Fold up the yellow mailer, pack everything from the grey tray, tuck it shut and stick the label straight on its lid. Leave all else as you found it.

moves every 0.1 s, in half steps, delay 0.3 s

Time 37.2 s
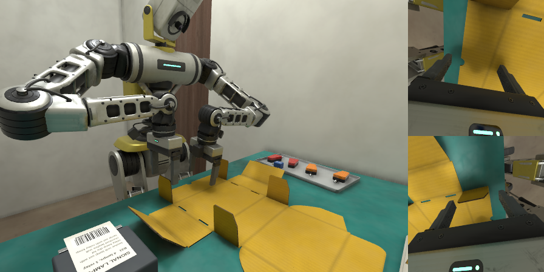C513 R473566394500600500429500571090e417514349 L500575418489599511569515429096e555524465

R506526494 L500532500
R508528492 L500538500
R508520492 L500532500
R510514490 L498518500
R514508486
R514496486
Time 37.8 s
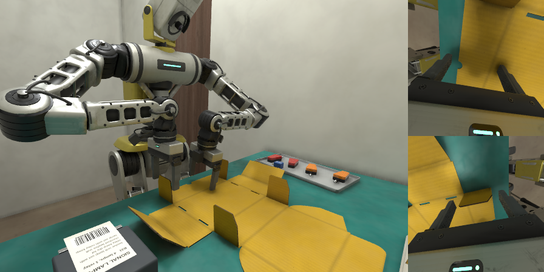C513 R474570392500600500430500571090e416515349 L500580418489599511569515430096e554526466

R514486488
R518478484
R521472477
R529470469
R537474463
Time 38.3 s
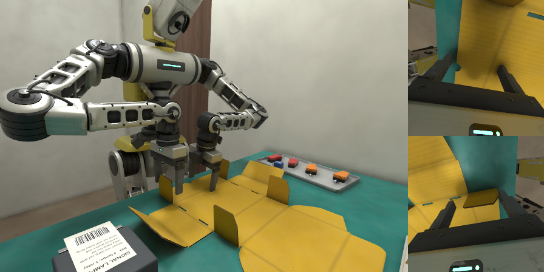C513 R477571390500600500430500571091e417515349 L500580418491599509570513429095e554526466

R543480457
R545486455
R545496455
R543506457
R537514461
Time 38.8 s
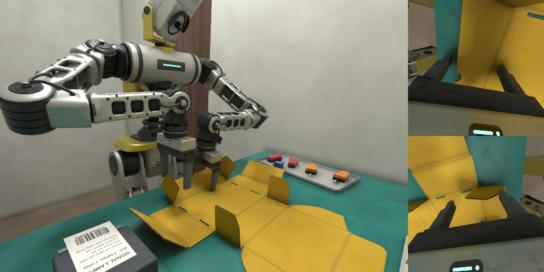C513 R483563383499600501429499571091e421511347 L500581418491599509570512430096e554526466

R531520465 L500512500504500504484
R523522473 L512506490502500502500
R516522482 L520498483500502498460
L527496475494500494461
R500514498 L523500475492500492460
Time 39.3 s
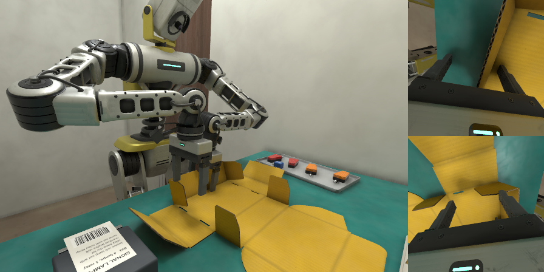C513 R493563373499600501430499571090e426510347 L501581417492599508570511430087e554526466

R498512500 L516508484494500494460
L504514494
L498522500
L498532502502502502500
L498534502
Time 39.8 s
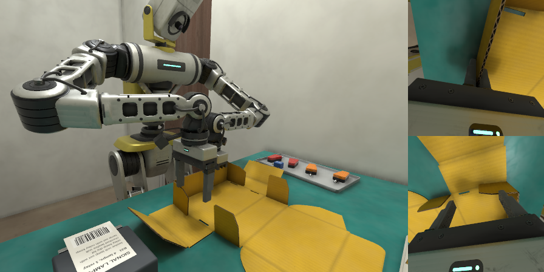C513 R495565371499600501430499571090e428511347 L506581412497600503571504429003e555524465

hold
hold
R504484494500498500500
R514464486
R539460461
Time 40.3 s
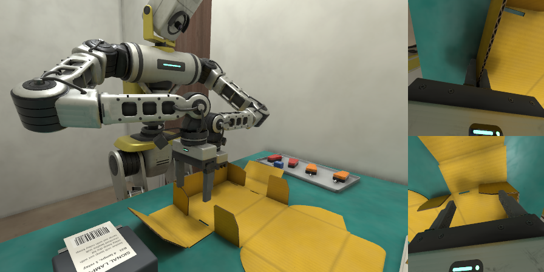C513 R495565371500600500429500571090e427510347 L506581412498600502571503430003e555524465

R562474438e542476497
R574490428e552476501
R570506432e552486507
R555532447e540506513
R537554463
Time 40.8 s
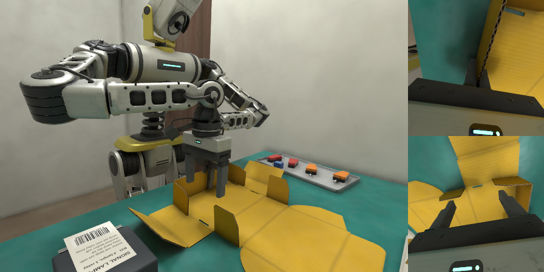C513 R505558362500600500429500570090e433507346 L506581412498600502571503430003e555524465

R514564484
R498558500
R488540510
R484518512
R486500510
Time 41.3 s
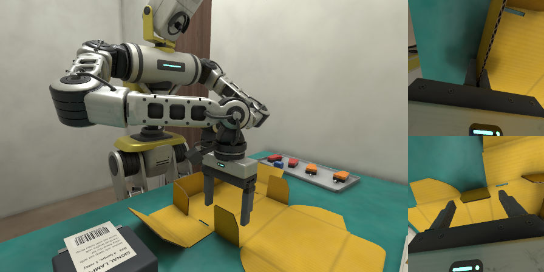C513 R514568353500600500429500570090e443508349 L506581412498600502571503430003e555525465

R488490512
R484482516
R479478521
R471478527
R467482531
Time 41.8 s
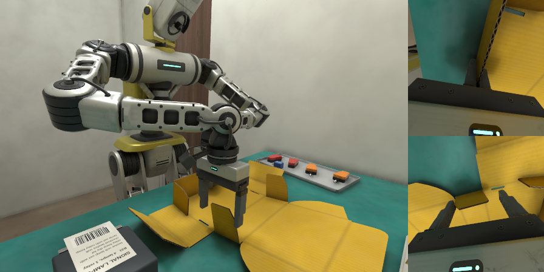C513 R511569355501600499429502570091e440510349 L506581412498600502571503430003e555525465

R463486533
R461492535
R465500533
R467506529504500504489
R469514529
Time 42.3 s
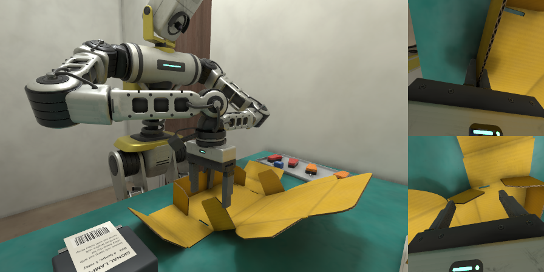C513 R505562362502600498429503570091e434508347 L506581412498600502571503430003e555525465

R471518527504500504479
R475522523
R478522519
R484520512
R490518508504500504490
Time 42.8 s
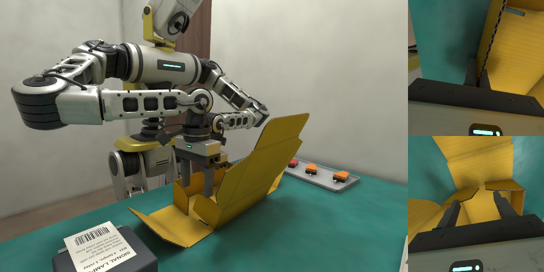C513 R497563369503600498429503570070e428509347 L506581412498600502571503430003e555525465

R492518504
R494518502502500504493
R496516500
R498514500
hold
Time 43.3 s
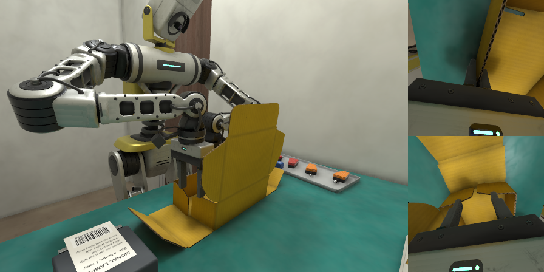C513 R494565372502600499429502570053e426511347 L506581412498600502571503430003e555525465

hold
L502502498500500500500
hold
hold
hold
hold
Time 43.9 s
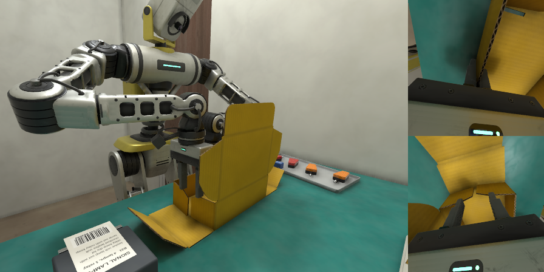C513 R494565372501600499429502570052e426511347 L506580412498600502571503430003e555525465

hold
R500514498
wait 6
L502502498500500500519
hold
hold
L500500500
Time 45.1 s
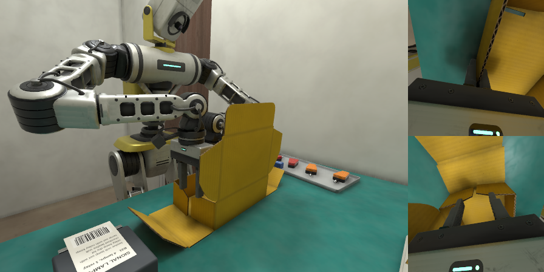C513 R494565372501600499429502570052e426511347 L506581412498600502571503430003e555525465

hold
L498492500502502502500
L498478502
L500450502502502502500
R500516498 L506420504
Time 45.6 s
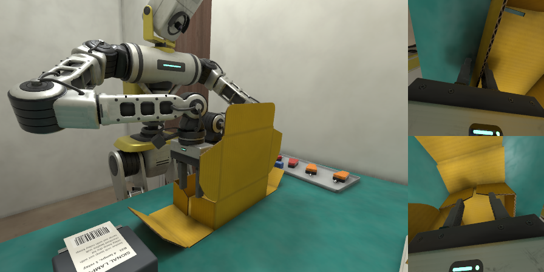C513 R494565372501600499429501570052e426511347 L506580412498600502571503430022e555525465

L522416515500486500500
L545430533496464500500
L565452548494448500500
L576470558494442500491
L582484562494438502500
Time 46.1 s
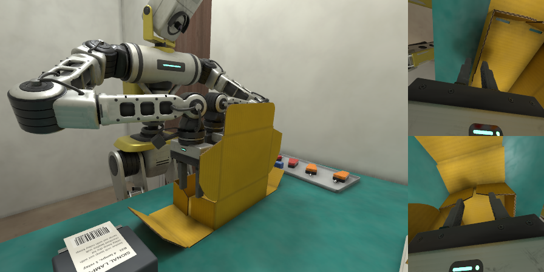C513 R494565372501600499429501570052e426511347 L509563415497600502575503434022e559519465

L582490562494438502500
L584494560494438500500
L584498558494438500500
L586502556494438500500
L589506554494438500487
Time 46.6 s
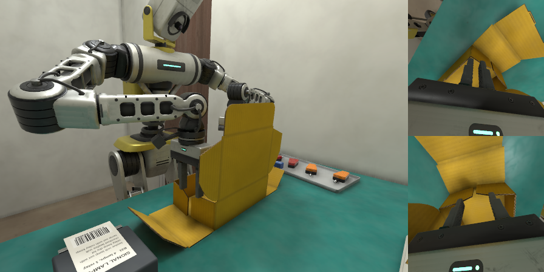C513 R494565372501600499429501570052e426511347 L530556431497600493599502483013e568514492

L593516544492438500500
L595528531492440500500
L594540515494440500500
L590550502494440500500
L560556492490458504500
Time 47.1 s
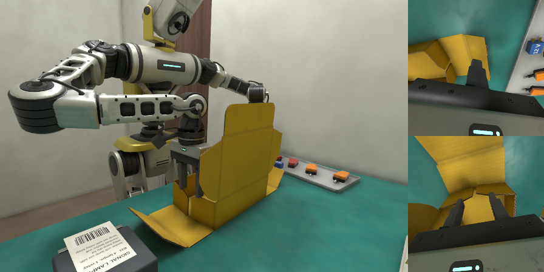C513 R494565372501600499429501570052e426511347 L553558444503599486591503540000e566503521

L520558489486484508500
L490550482484500512500e496508502
L477540475484504514500
L471522467482504516500
L465504463482506518500
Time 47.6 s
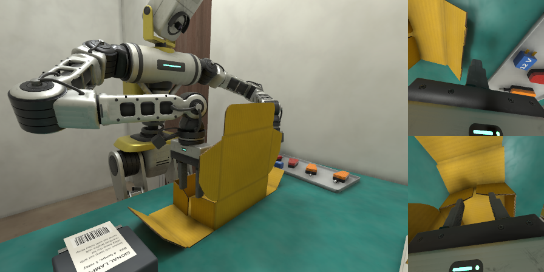C513 R494565372501600499429501570052e426511347 L568572444504598479571512569000e564503526

L463484461486504514500
L461470457
L461466457
L465464463
L473468469
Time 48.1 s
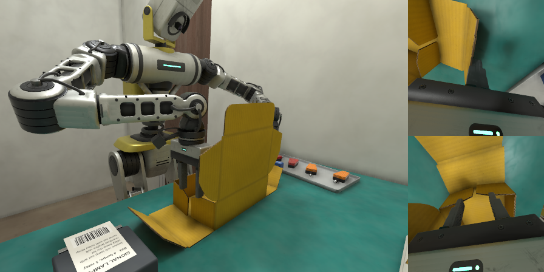C513 R494565372501600499429501570052e426511347 L560573436490593465571531564000e563506525

L479476475
L483482480504500496500
L486484482508498492500
L492488488508498492500
L496490492504498496528
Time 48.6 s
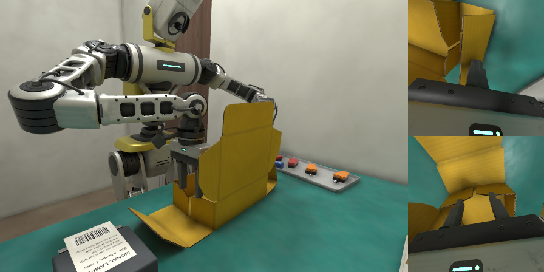C513 R494565372501600499429501570053e426511347 L552565428490594466571531564000e565509518

L498494494500500502500
L498496494496502504533
L498498494494502506500
L498498494494500506519
L494502492496500504500
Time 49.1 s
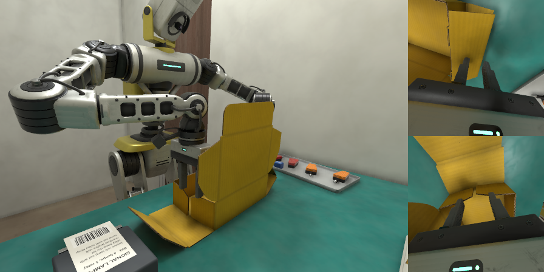C513 R494565372501600500429501570052e426511347 L550562426493595470571526565036e566511513

L488508486496502504504
L479516479496502504500
L475524473496502504500
L471522467496500498500
L469514461496500490500
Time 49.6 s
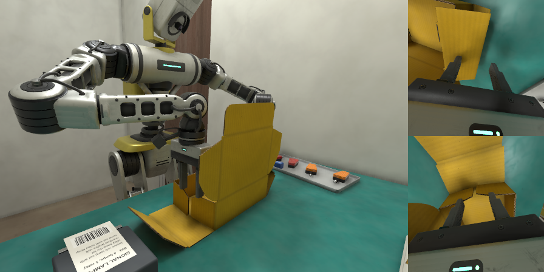C513 R494565373501600499429501570052e426511347 L548562423489593465571532563059e566511514

L469510461498498482500
L475512465501496478495e495526444
L481520472503494476500
L487528478501494476485
L496532488499494478500
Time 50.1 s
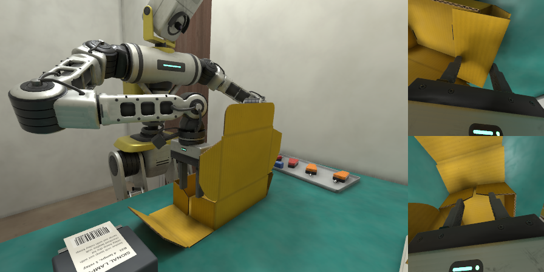C513 R494565373501600499429501570052e426511347 L540565415497592462573528562059e565518505

L500542494501496480475
L504550500503496478500
L510558504507492474463
L512568508513490472500
R502504494502500500500 L504504494502500500500
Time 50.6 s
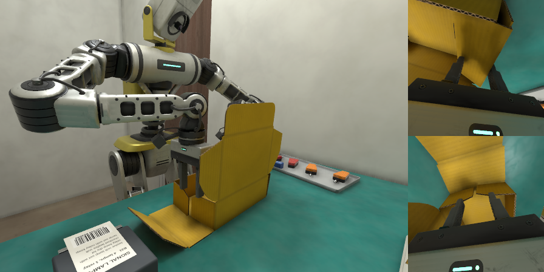C513 R494565372501600498429502570052e426511347 L538567412515590459574517565049e563523498

L504504494504502506510
hold
R498508500500500502500 L500508500506502492492
L502504502
R500508502 L506506506
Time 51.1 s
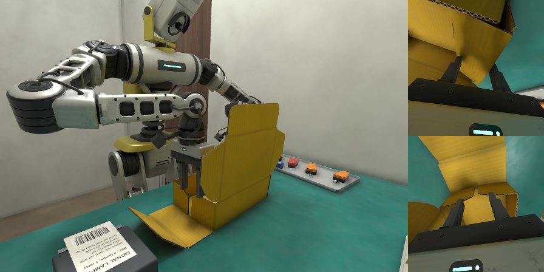C513 R495565372503600499429503570053e426511347 L538567411518587455573519566059e562524500

hold
R500510502 L504506500508500492500
R500512500 L502506494512502486500
L502510492514500482503
R500512498 L502514494512494482500
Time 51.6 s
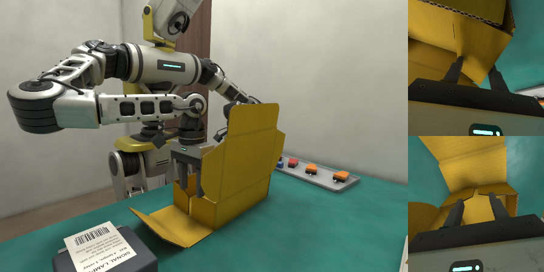C513 R495565372502600498429503570052e426511347 L538566411520587455573517566051e561524499

L502522494508494486500
L504530494506496490495
L506538496
R500512498 L508542502506500496500
L508544502
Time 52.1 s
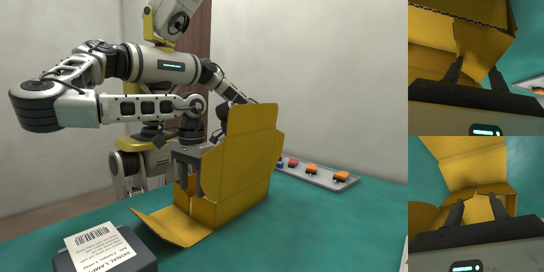C513 R495565372503600498429503570052e426511347 L537566410532587461573504569055e560527491

hold
hold
hold
hold
hold
hold
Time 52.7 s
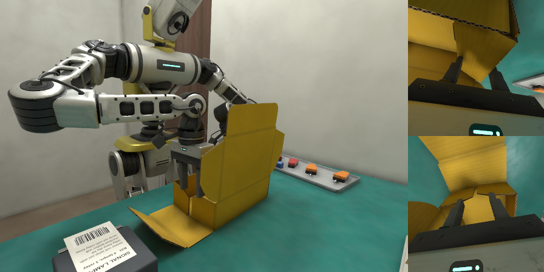C513 R495565372503600498429504570052e426511347 L537567410534585459573504569053e559528491

hold
hold
hold
hold
hold
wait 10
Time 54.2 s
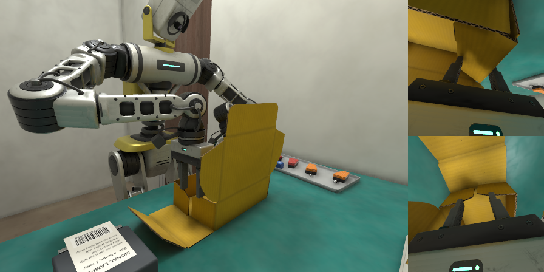C513 R495565372503600498429504570052e426511347 L537567410534585460572504569053e559528491

hold
hold
hold
hold
L508540502510500500504
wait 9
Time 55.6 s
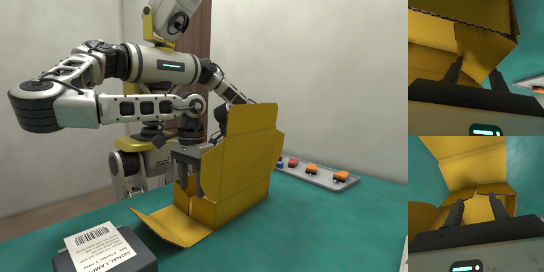C513 R495565372503600498429504570052e426511347 L537567410534585460572504569052e559528491

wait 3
L506522500504504506510
L506506500498510510500e513482522
L504496498494512512500
L504490496490514512503
L502490496
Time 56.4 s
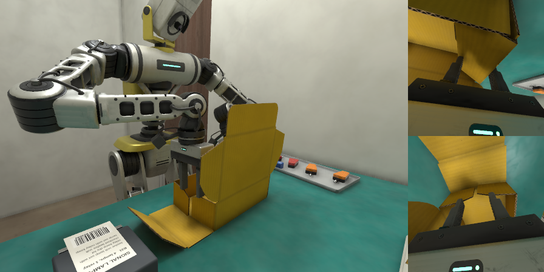C513 R495565372503600498429503570052e426511347 L537567410532586459573506568052e559528492

L502496498498504502500
L500500498
hold
hold
hold
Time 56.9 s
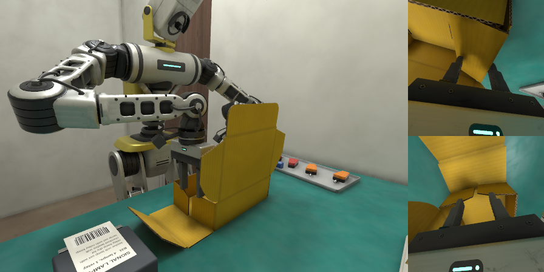C513 R495565372502600498429503570052e426511347 L537565410521585452577516562053e562524498

hold
hold
L502506498
hold
hold
hold
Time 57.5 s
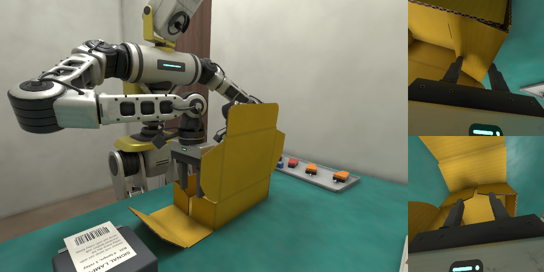C513 R495565372502600498429503570052e426511347 L537565410521585452577516562053e562524498

L498500494508494494500
L496498490514488488500
L496500488516486486500
L500506494514488486496
L500514498508494492500
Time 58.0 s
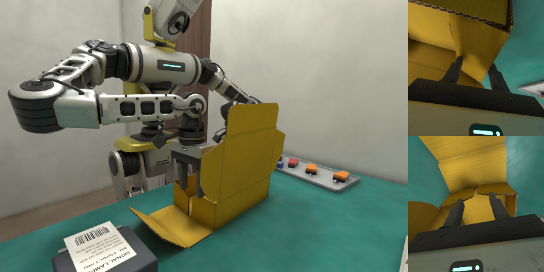C513 R495565372502600498429503570052e426511347 L537565409525586455576512564053e562524496

L498518498502498498500
L498516498
hold
hold
hold
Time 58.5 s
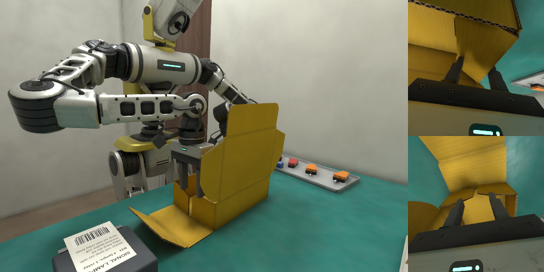C513 R495565372502600498429503570052e426511347 L538567409535587465571500571050e559528487

hold
hold
L500516500500502502492
L504526502500502502483
L506530506
L508526506
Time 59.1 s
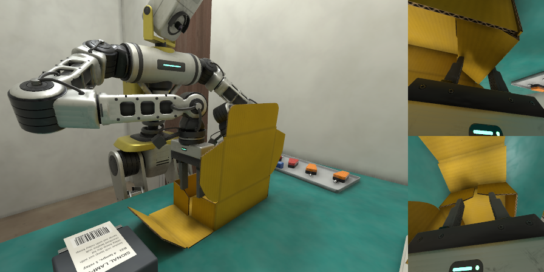C513 R495565372502600498429503570052e426511347 L538568409535587465571500570050e559528487

L506516504
L498508498500500500497
hold
hold
hold
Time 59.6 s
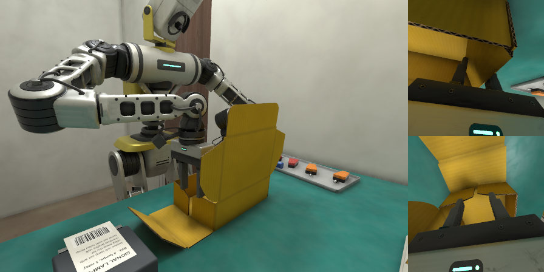C513 R495565372502600498429503570052e426511347 L539573410535587465571500570032e558529491

hold
L502512502500500502490
L506520506500500502490
L508524508502500502490
L512526512502500500477
L508528508e502496510
L504530504
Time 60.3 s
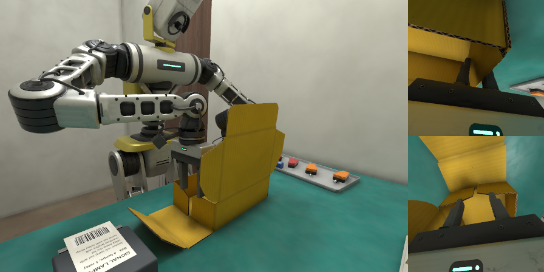C513 R495565372503600498429503570053e426511347 L540574411535586464571501570023e558528492

L504532504
L504534504
L504536504
hold
hold
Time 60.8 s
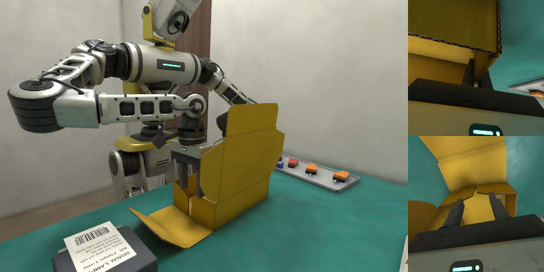C513 R495565372503600498429503570053e426511347 L541575412536586463571500570008e559527493

hold
hold
L504534504504500502508
hold
L504532504502500502508
